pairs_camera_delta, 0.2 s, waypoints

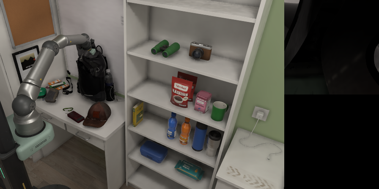R -413 -269 1931, 6 65 76, 95 18 -24, 10. Base. Camera 1162, 3 -84 -54

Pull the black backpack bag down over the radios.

position x=-3 y=+31 z=+20 rotation rx=-1.2 ry=-0.3 rz=+0.5 grip=-3
